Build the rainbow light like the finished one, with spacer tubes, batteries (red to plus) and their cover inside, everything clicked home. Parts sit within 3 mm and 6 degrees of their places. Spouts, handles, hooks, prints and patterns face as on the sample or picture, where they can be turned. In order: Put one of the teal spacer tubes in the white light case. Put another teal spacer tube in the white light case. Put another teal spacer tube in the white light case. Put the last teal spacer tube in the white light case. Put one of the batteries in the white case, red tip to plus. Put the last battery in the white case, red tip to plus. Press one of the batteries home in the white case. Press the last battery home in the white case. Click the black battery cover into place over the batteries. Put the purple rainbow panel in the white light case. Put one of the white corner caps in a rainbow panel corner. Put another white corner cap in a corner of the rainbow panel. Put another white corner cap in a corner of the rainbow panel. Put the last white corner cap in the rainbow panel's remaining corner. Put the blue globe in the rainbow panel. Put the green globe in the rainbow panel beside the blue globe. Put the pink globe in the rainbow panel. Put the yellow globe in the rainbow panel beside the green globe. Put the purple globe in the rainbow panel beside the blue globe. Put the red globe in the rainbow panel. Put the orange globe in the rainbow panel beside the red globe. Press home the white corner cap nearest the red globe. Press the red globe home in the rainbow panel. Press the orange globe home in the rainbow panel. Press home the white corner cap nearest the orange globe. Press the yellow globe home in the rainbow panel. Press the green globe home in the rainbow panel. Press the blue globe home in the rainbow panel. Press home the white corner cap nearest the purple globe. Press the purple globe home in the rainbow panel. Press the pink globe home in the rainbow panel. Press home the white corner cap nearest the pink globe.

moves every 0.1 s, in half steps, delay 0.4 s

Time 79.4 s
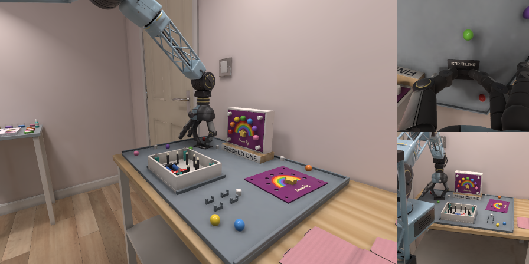C512 R505559468499600501423499563023t500476676i530618663m500523678r470615664e435424404

R490454469500504500500i500502499
R483450445500506500500i500499500
R474454421500506500500i500501499
R470458401500508502500i500500499
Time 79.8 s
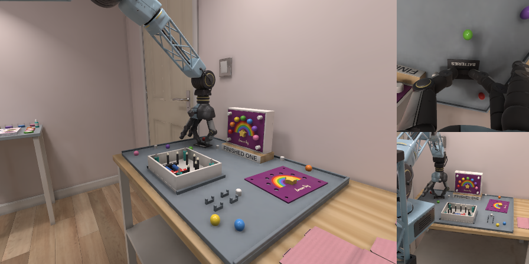C512 R505556467499600501423499563023t500476676i530612667m500523678r470612667e434420403

R466464390498510502500i500497502
R465470386498510502500e482420451
R463476386500510502500e482426451
R464480384500512502500e485432446
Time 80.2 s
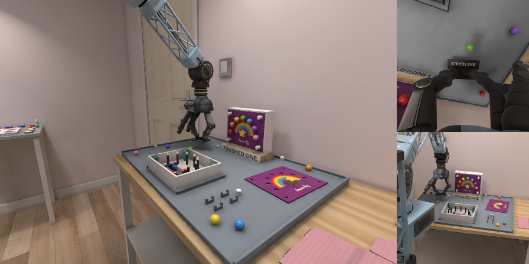C512 R501547455500600501425499566023t500476676i530614665m500523678r470611668e432402395

R464484382498512502500
R464488384498510502500
R463494386500510502500
R465500388500510502500
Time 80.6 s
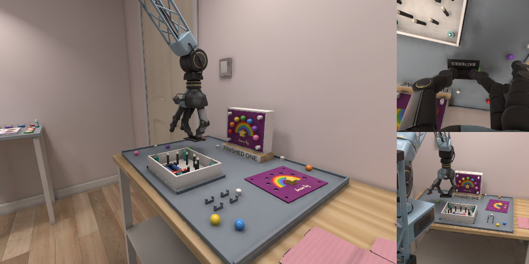C512 R493541432500600501430499572023t500476676i530611668m500523678r470611668e428387384

R469506397500510502500
R472510414498508500500
R479516434498506500500
R486522452
